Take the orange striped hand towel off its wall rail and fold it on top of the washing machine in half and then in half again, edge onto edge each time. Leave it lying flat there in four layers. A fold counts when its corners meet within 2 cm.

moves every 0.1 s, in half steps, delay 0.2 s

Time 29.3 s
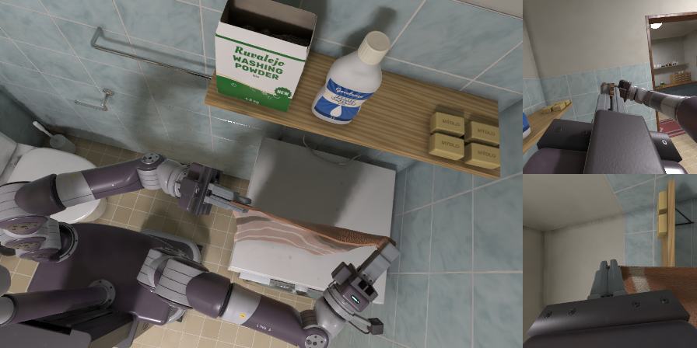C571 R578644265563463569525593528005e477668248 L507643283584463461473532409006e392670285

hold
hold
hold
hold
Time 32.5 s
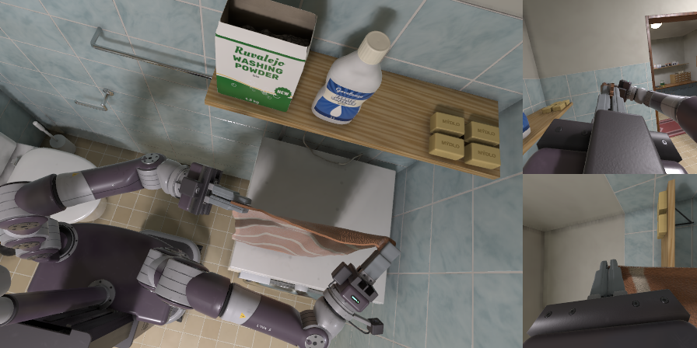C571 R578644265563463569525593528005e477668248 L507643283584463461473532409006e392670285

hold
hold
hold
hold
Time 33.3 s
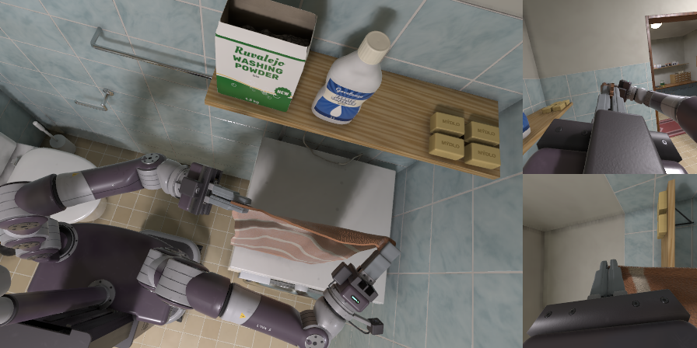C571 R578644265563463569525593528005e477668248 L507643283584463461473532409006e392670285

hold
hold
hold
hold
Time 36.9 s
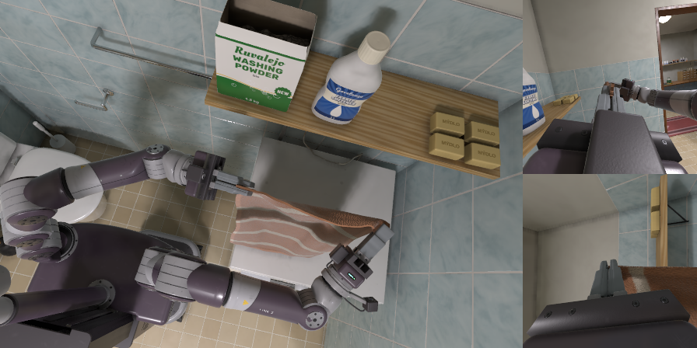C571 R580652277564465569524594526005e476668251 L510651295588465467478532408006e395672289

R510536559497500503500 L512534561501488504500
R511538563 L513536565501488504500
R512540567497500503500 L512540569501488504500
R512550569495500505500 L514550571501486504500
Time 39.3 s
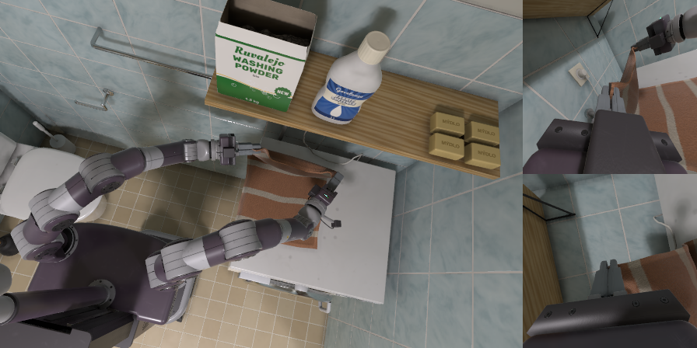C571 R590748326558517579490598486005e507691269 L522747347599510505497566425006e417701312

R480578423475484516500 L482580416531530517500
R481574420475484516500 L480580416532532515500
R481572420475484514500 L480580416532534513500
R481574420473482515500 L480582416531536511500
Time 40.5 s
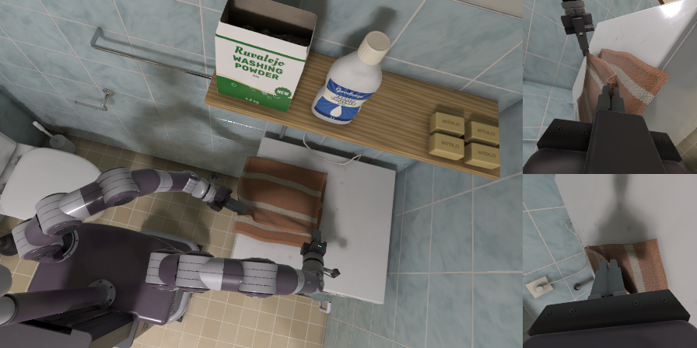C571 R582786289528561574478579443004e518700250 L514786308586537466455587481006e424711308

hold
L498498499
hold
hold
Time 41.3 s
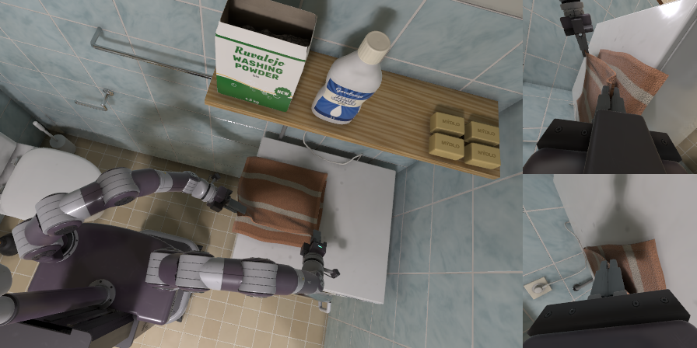C571 R582786289528561574478579443004e518700250 L514786308586537466455587481006e424711308

hold
hold
hold
hold
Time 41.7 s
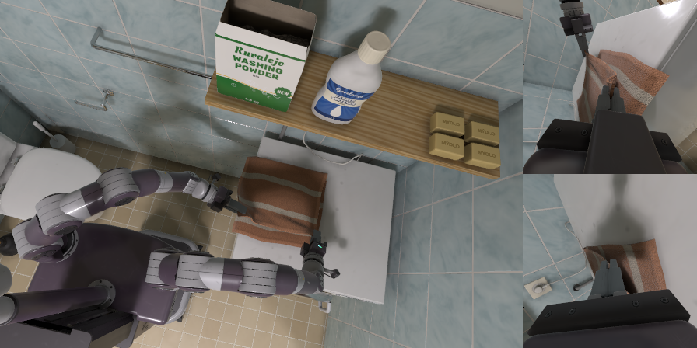C571 R582786289528561574478579443004e518700250 L514786308586537466455587481006e424711308

hold
hold
hold
hold
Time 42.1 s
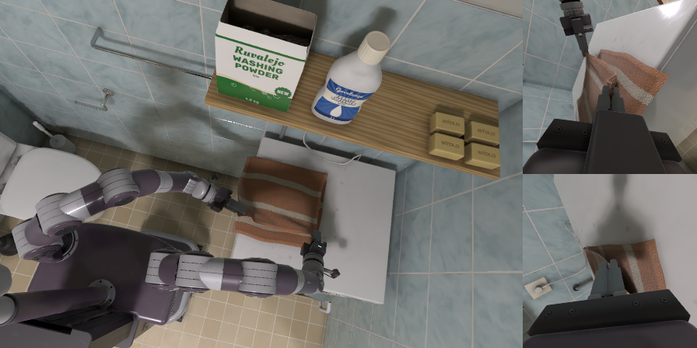C571 R582786289528561574478579443004e518700250 L514786308586537466455587481006e424711308

hold
hold
hold
hold
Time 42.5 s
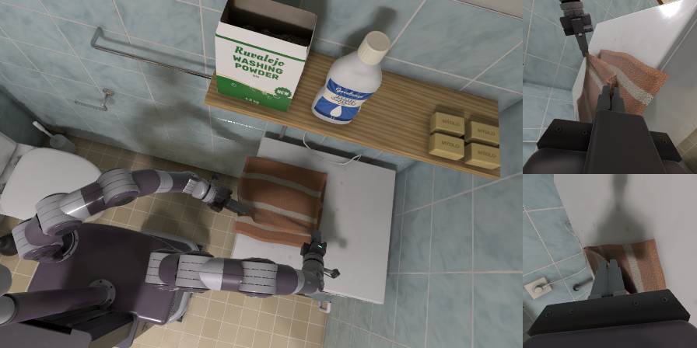C571 R582786289528561574478579443004e518700250 L514786308586537466455587481006e424711308

hold
hold
hold
hold
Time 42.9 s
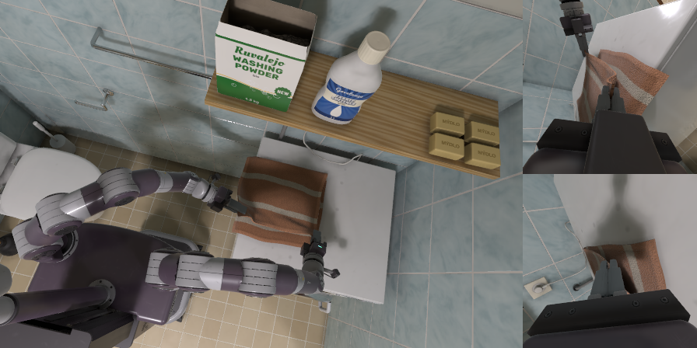C571 R582786289528561574478579443004e518700250 L514786308586537466455587481006e424711308

hold
hold
hold
hold
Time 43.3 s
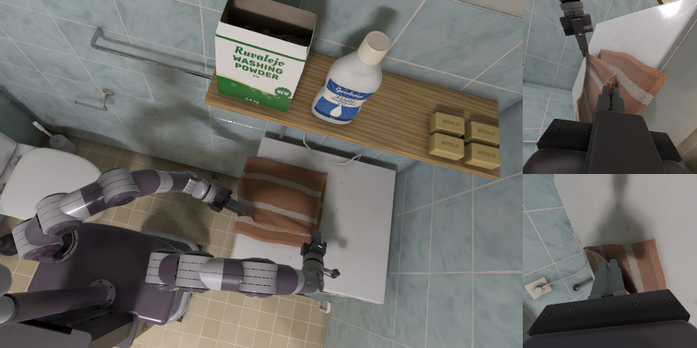C571 R582786289528561574478579443004e518700250 L514786308586537466455587481006e424711308

hold
hold
hold
hold
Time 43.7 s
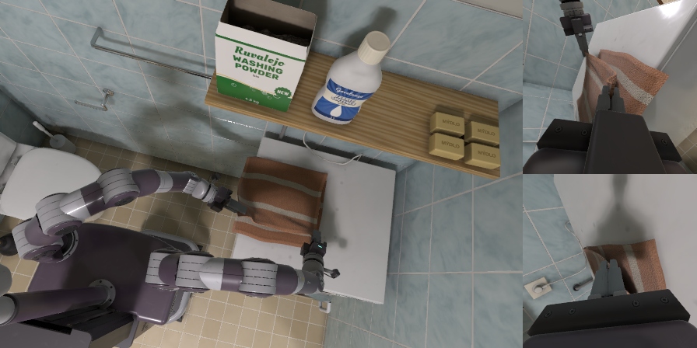C571 R582786289528561574478579443004e518700250 L514786308586537466455587481006e424711308

hold
hold
hold
hold
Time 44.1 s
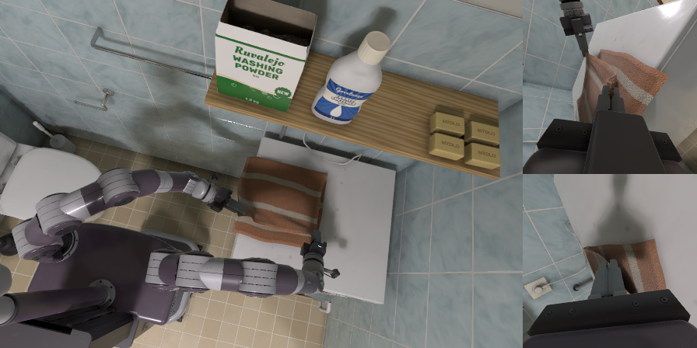C571 R582786289528561574478579443004e518700250 L514786308586537466455587481006e424711308

hold
hold
hold
hold
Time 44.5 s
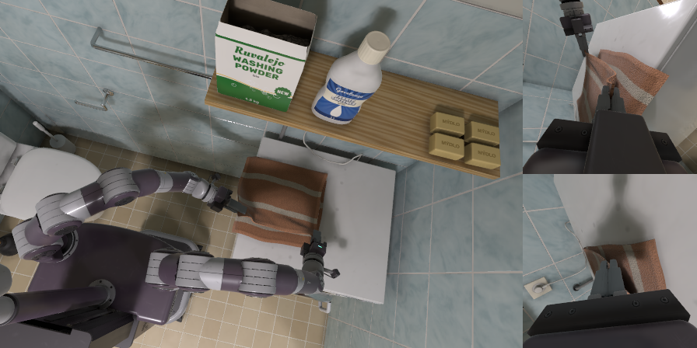C571 R582786289528561574478579443004e518700250 L514786308586537466455587481006e424711308

R499502496500498500500 L496502493502500500500
R500508492500496500500 L494508483505500497500
R503518487500494500500 L492516467508500492500
R504526483500494500500 L492522457511500487500
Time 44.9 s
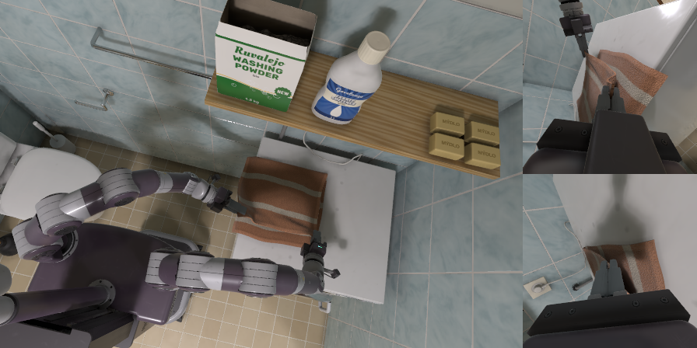C571 R582787288527561574479579442004e519701249 L513788305587537467456588484006e424711307

R503528479500494500500 L491526451515500486500
R503528479500492500500 L489528451515500486500
R504522483500494498500 L490522459511500487500
R502516489500496498513 L493516471508500492511
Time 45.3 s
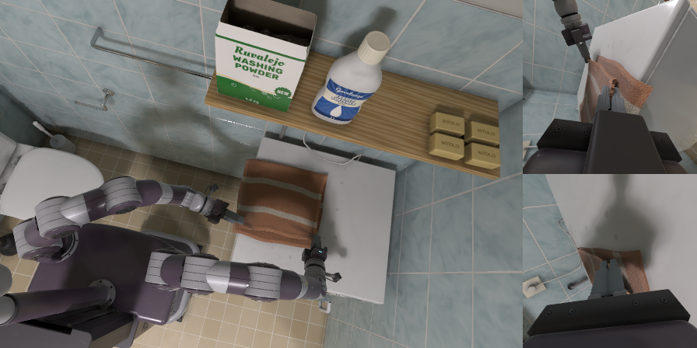C571 R583793284522561576482579441004e522708247 L512793296590532470464593492006e426715301

R499508494 L494508485
R499500496500500500511 L497500495501500498519
R497494495 L492496500
R495492489 L484498504
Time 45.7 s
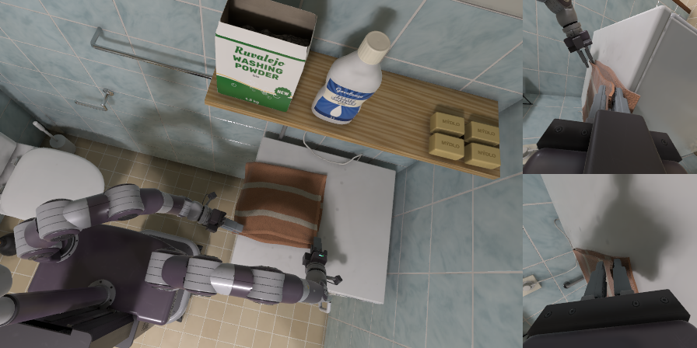C571 R584795283521561576483579441028e524710245 L511795292591529471468595496028e427717299

R495482477e499502496 L468496514e495488515
R490470465 L454494523
R478462466501508498500 L447492535
R470460476505516497500 L448492549500500498506
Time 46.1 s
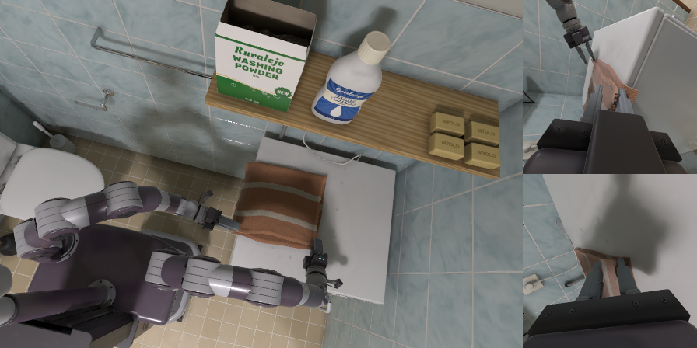C571 R583791277522561576483579441028e522708243 L504794296591529471468595496028e425714301

R459462499513530495500 L458492565501500496500
R449466520517542492500 L469496577503498495506
R440468533518548490500e446444525 L476496584503498495500e487506526
R436468534518550490500 L479494585503498495504e475512549
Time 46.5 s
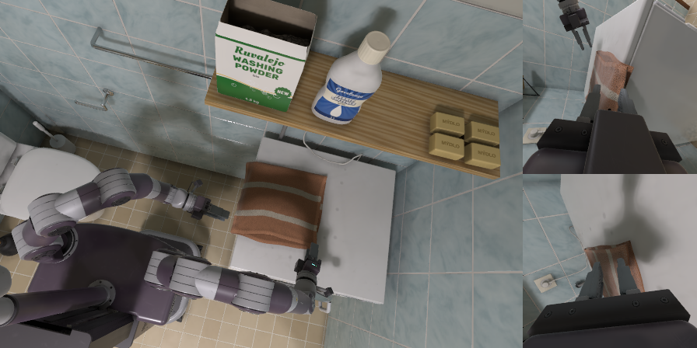C571 R575784277540554574475584453028e511697243 L496793308592527472471596496039e420714311

R437468531518554488500 L479494587503498493500e480514554
R435470532517554484500e447478554 L477494587503498495505e477514551
R435472528512554483500 L479492585503498495500
R431480522510554483503 L480494583505496495508
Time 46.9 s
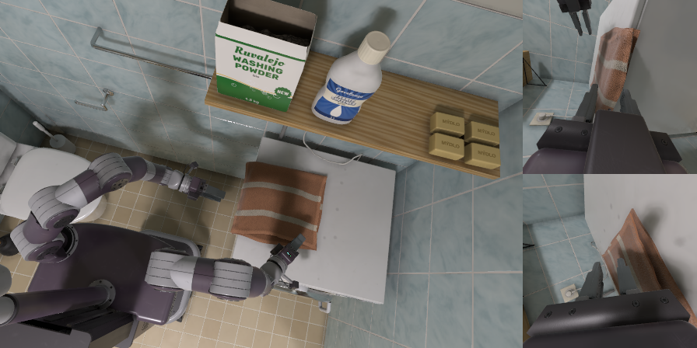C571 R559777285575537555470593478028e499689252 L491792329594524474475597498048e414716322

R426490517507554486500 L480496581
R423498512506554488504 L479494577503498497507
R420502509504554489500 L480494572505498497500
R418502509501552487503 L480494571505498497508
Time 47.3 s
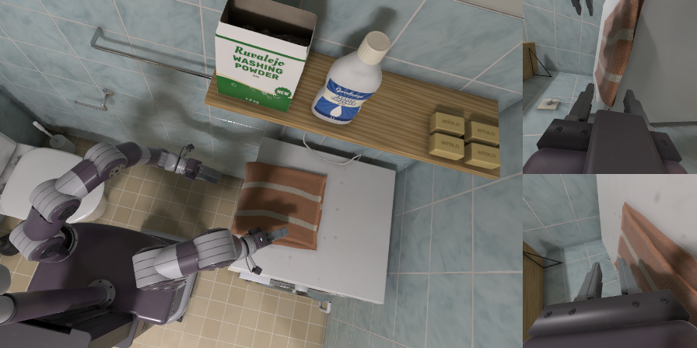C571 R545775289592529527472596492033e489690272 L488791345594522476477597500063e409720331

R414502510501554487500 L480494572503498497500
R408504511501556487509 L480494574504498499504
R403514515502552489500 L481496566506498499500
R402526519502542491517 L484496553
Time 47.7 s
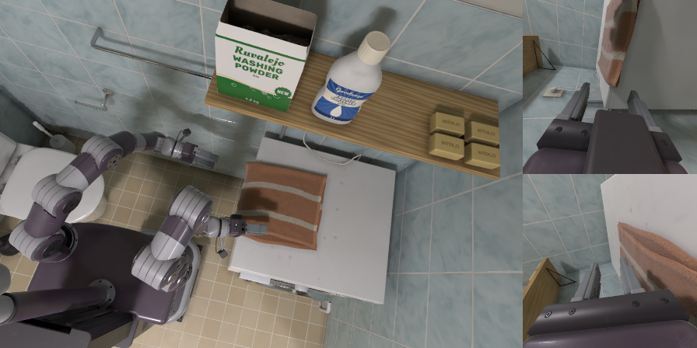C571 R524777290597520484480598502045e470696297 L483791363595521477479598503075e404725338

R405544522500528492500 L491496531501498498500
R411560525501516494511 L496496511
R431576520501508496500 L499496502
R452586515501504498500
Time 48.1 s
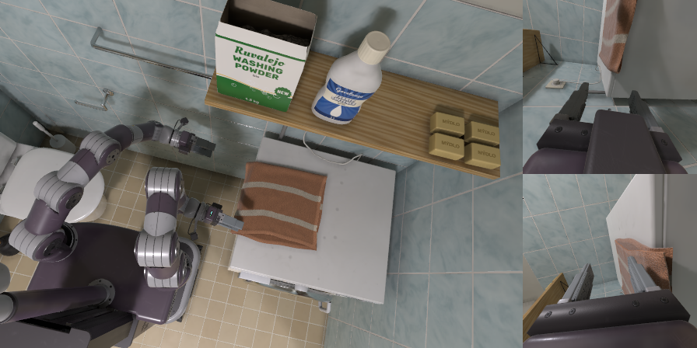C571 R505787295593514466486599504073e452708311 L482790369595520478480598504075e402728341

R474578510
R489558507
R497534503
R499514502502500501503
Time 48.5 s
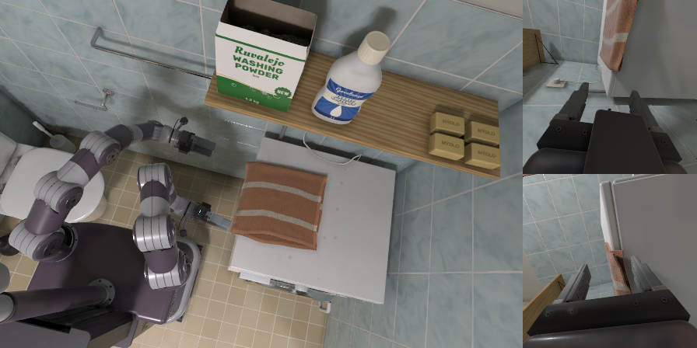C571 R500800296593513465488599504073e445725317 L482790369595521478480598504075e402728341

hold
R500500500
hold
hold
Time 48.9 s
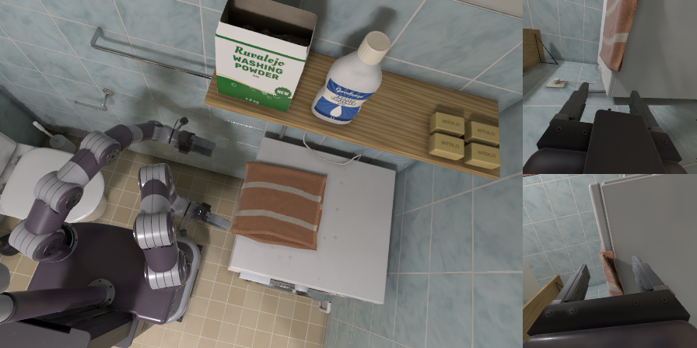C571 R500802297593514465487599505076e445726318 L482790369595520478480598504075e402728341

hold
hold
hold
R500500498
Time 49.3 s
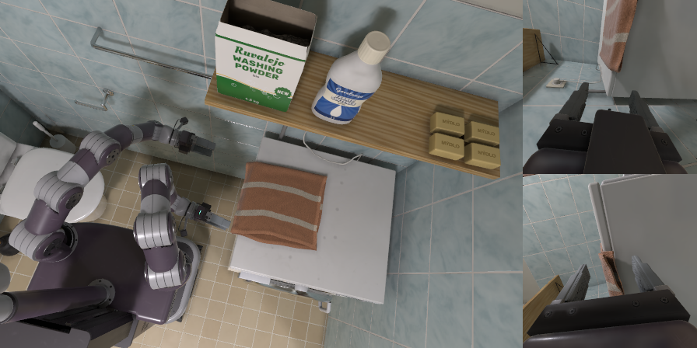C571 R500802297593514465487599505076e445726318 L482790369595520478480598504075e402728341

hold
hold
R509500496
R521504495
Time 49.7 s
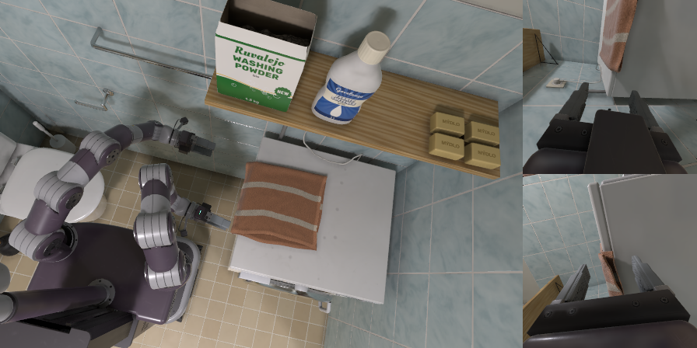C571 R500803297593514465487599505076e445726318 L482790369595520478480598504075e402728341

R536506494
R543506492500500500493
R535494492
R519480495500498500483
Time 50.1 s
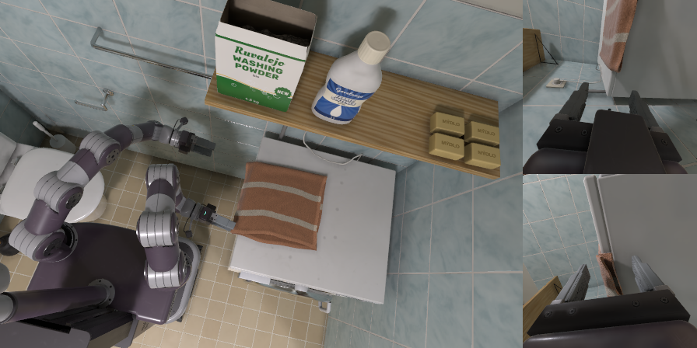C571 R507804295592514465487599505069e452728319 L482790369595521478480598504075e402728341

R506474499 L498498499
R500478498
R498486499
hold
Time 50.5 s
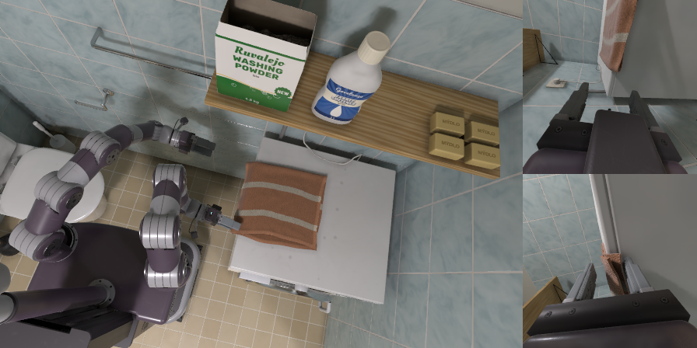C571 R510800295593514465487599505052e455724317 L482790369595520478480598504075e402728341

hold
R500498498500500500477
R498500499
hold
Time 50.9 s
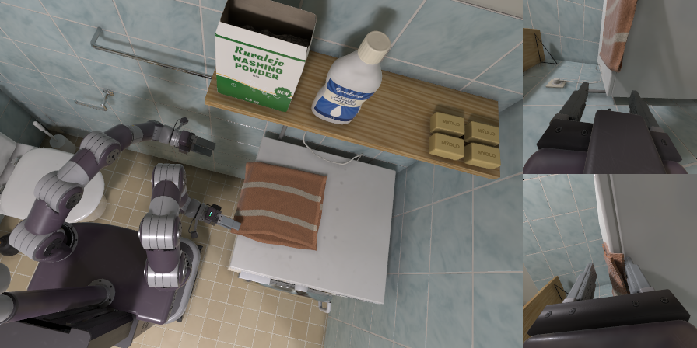C571 R510799295593514465487599505030e455723317 L482790369595521478480598504075e402728341

hold
R498498500500502500479
hold
hold
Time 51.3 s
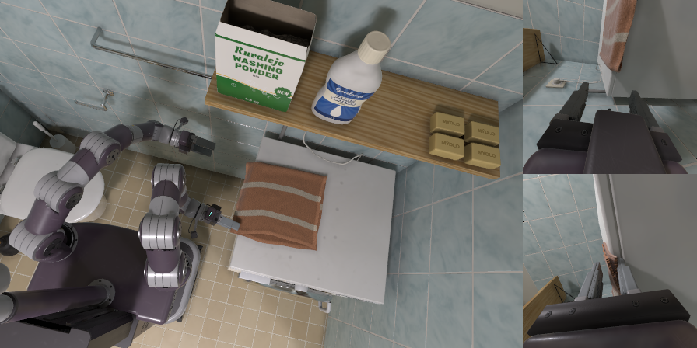C571 R510799295593514465487599505008e455723317 L482790369595521478480598504075e402728341

hold
hold
hold
R498496499
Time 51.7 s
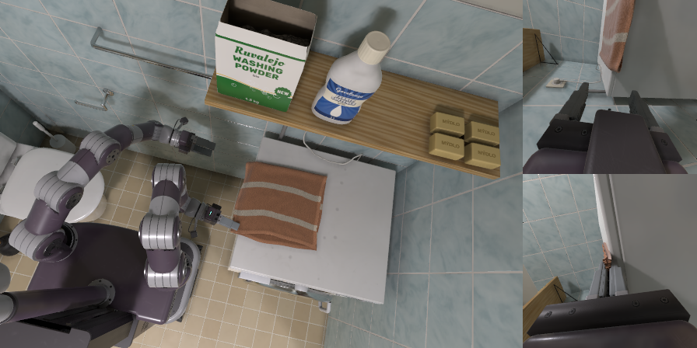C571 R510799295592514465487599505008e455723318 L482790369595521478480598504075e402728341

hold
R500496498
R500496498
hold
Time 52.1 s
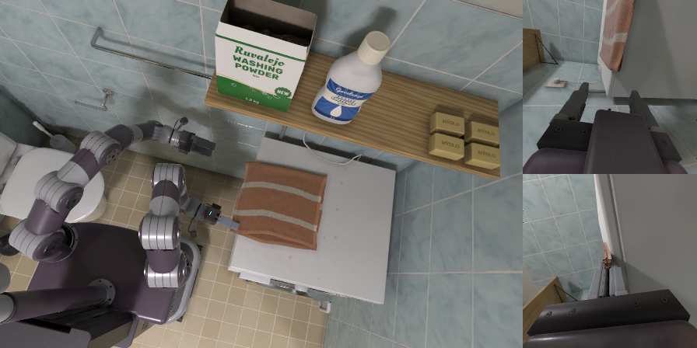C571 R510799295592514465487599505008e455723317 L482790369595521478480598504075e402728341

hold
R499488496 L503500495
R503478493502498501500 L508504490
R514470482504498507500 L522512478500506500500
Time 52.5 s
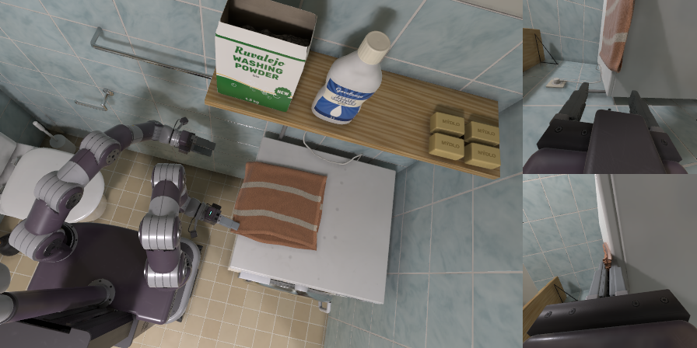C571 R510797295593514465486599505008e455722317 L482791369595520478480598504075e402728341

R524466470505498511500 L537522465500512500500
R533472457505496513500 L550530451500516500500
R538480450506494515500 L557534446502518500500
R535488457503492514500e544460453 L567536443502518500500e522534489
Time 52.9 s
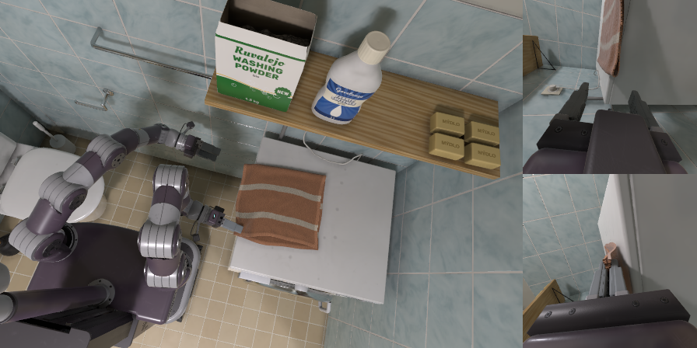C571 R515792289592522468479597508008e460711311 L490795362593520471480598506075e407734339

R528492471503490512500e523484474 L574532446500514500500e544566475
R521494483504490507500 L564526456500510500500
R513494493501494506500 L543516472500506500500
R505496497500496502500 L519506485
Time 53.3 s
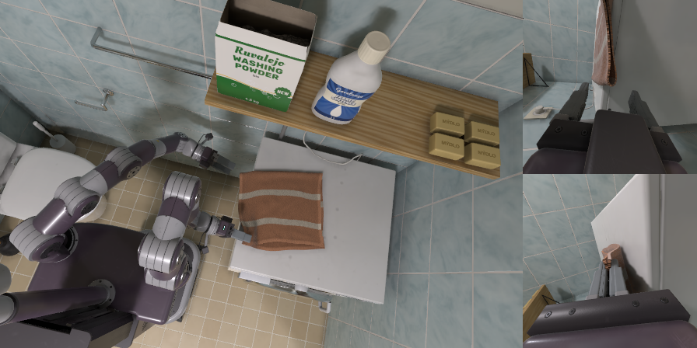C571 R522790282591532475469595508008e469704304 L506803351589521460481598509075e416747334

R500498498
L498498499500500498500
Re497496486
R498498499
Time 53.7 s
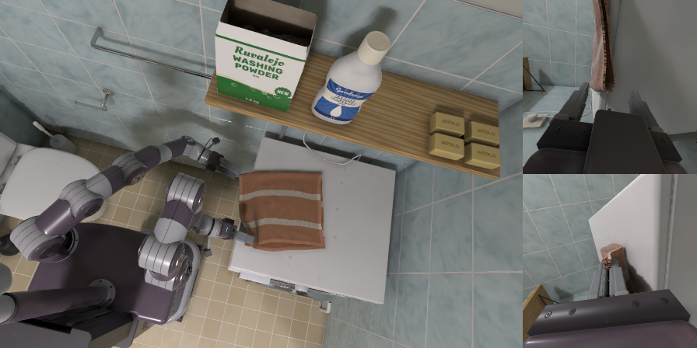C571 R522790282592533476468595508008e470703303 L507804349589521459481598509075e417750333

hold
hold
hold
hold
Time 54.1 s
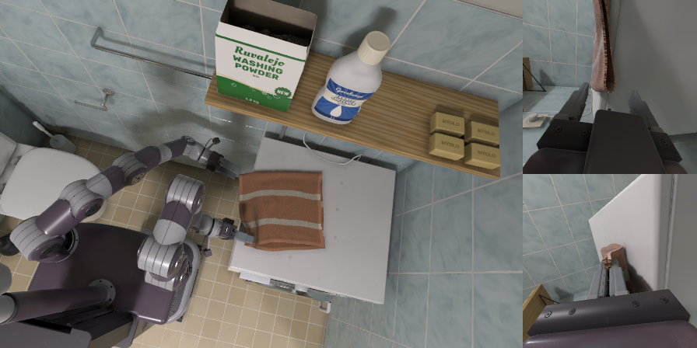C571 R522790282592532476469595508008e470703302 L507804349589520459481598508075e417751333

L506498490500502500500
L514500480500504500500
L523502468500506500500
L533502455500508500500
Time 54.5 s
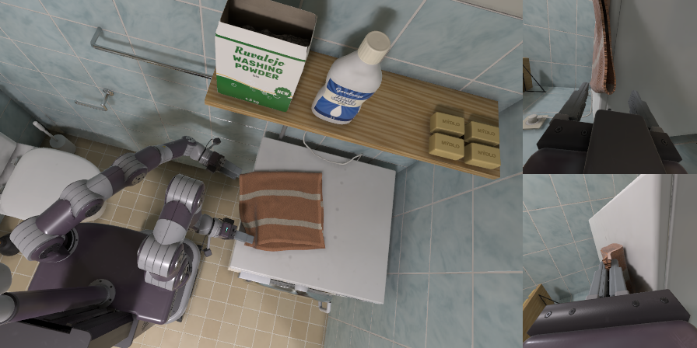C571 R522790282592532476469595508008e470703302 L510804347588521457481598509075e418752332

L536502451500508500500
L534498453500508500494
L523486468
L512476481502502500484
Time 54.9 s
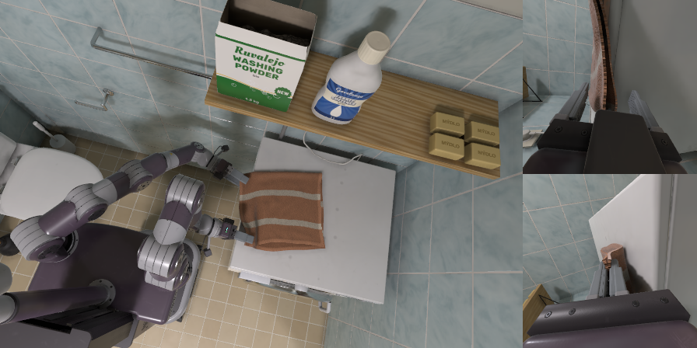C571 R522790282592532476469595508008e470703302 L517805338585521452482598510069e422756328

L502472491
L497478497
L496486499
hold
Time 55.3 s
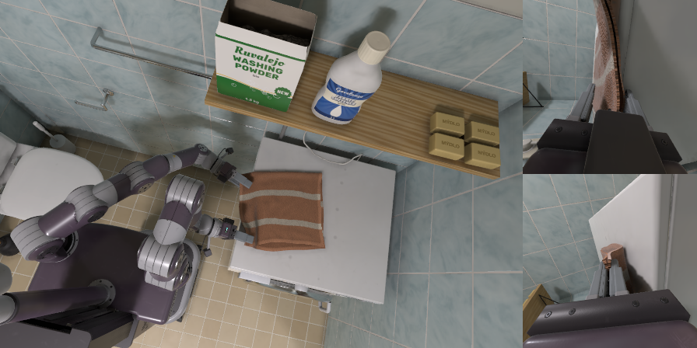C571 R522790282592532476469595508008e470703302 L518800336585521452482598511053e424751327

hold
L500498498500500500477
L498498499
hold
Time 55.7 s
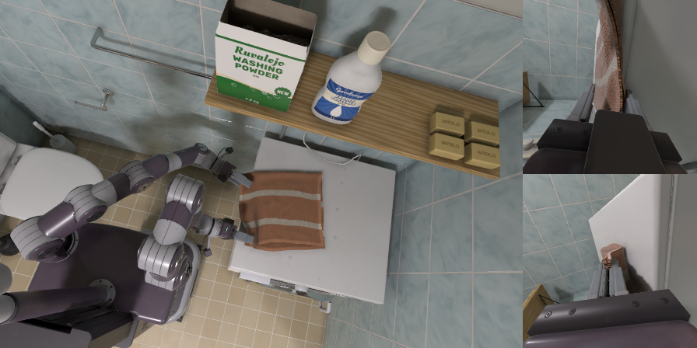C571 R522790282592532476469595508008e470703302 L518800336585521452482598511044e424751327

hold
L498498499500500498478
hold
hold
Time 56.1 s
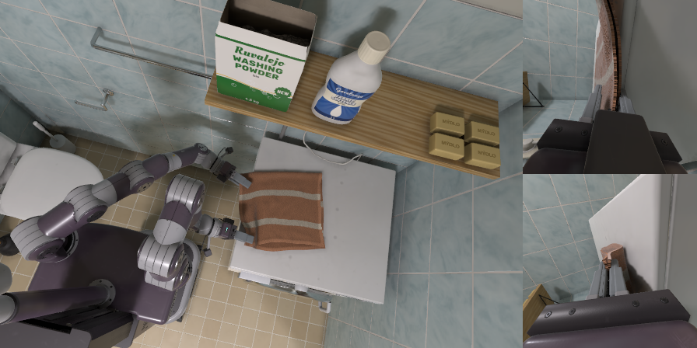C571 R522790282592532476469595508008e470703302 L518800336585521452482598510009e424751327

L496498499
hold
L498496499
hold
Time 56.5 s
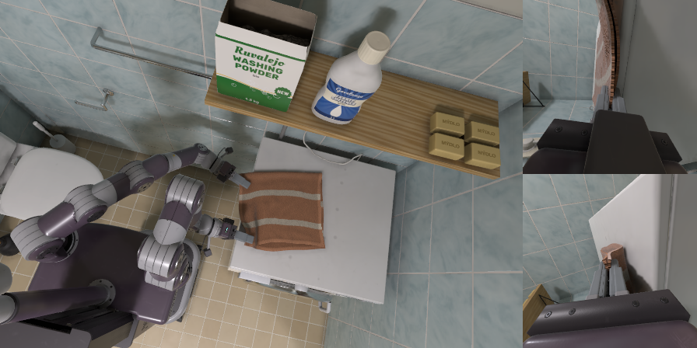C571 R522790282592532476469595508008e470703302 L518800336585521452482598510009e424751327

L498494499
hold
L498496499
hold
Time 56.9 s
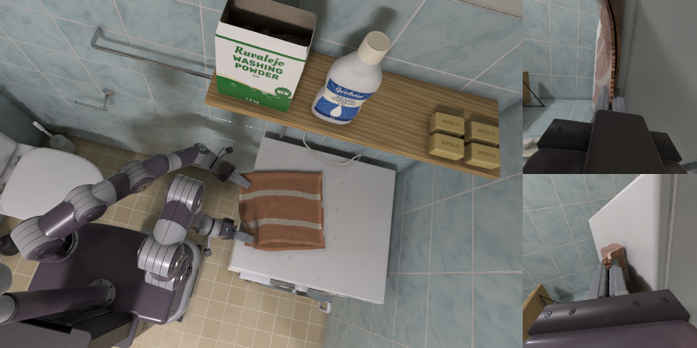C571 R522790282592532476469595508008e470703302 L518799336585521452482598510009e424750327

hold
R508496498500494502500 L503488497500498502500
R519496495501488504500 L509476496499496502500
R536492494501478506500 L519462493499494504500
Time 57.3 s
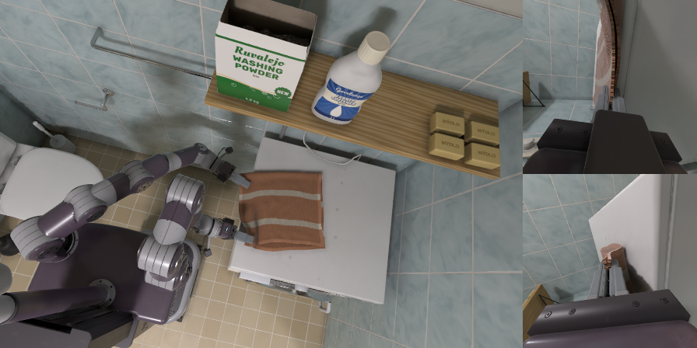C571 R524790282592533479467594507008e471703301 L519798336586521453481598510009e424749327

R552486494502468508500 L525448492498490509500
R565474497502462510500 L528436489496486511500
R574460499502458510500 L529430485495486514500
R579446502500460510500 L525430484495486515500
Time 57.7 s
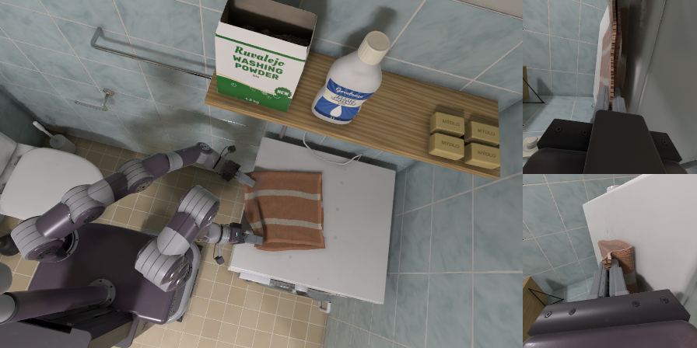C571 R536786282592540501460592500008e483697287 L525787334588526459474596506009e426738324

R579436504500462508500 L520432481496484517500
R578430506498462509500 L517432477494484518500
R576426507498462509500 L516428474492486516500
R572422508496460509500 L513426466492488516500
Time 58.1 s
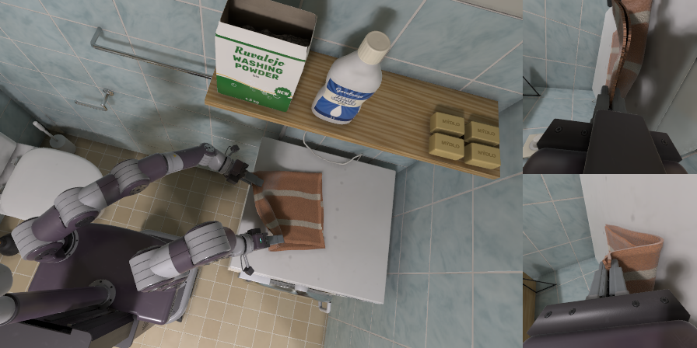C571 R552775283586545523456589489008e485683265 L529774331588534467463593499009e427722317

R570420510496460509500 L507424461493488516500
R566416509496458509500 L506420455493490514500
R563416508494458508500 L505420452491490514500
R559418507492458508500 L505420450491490514500
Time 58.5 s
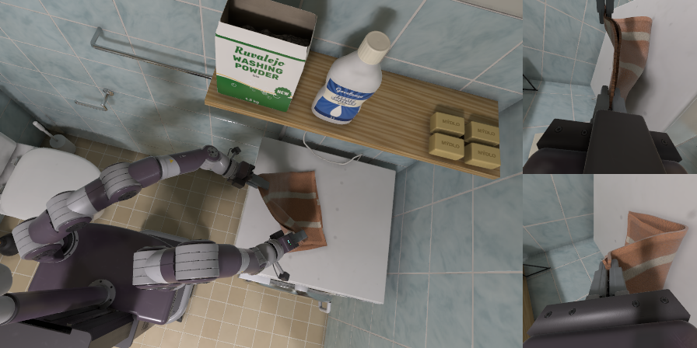C571 R567759285572551546456586473008e483674257 L532758323586542473453588490009e425707309

R552420504494460508500 L502420448492490516500
R540424495494464508500 L496422441492492518500
R527426483492466508500 L491426434490492521500
R514430472491470506500 L487430425491492525500
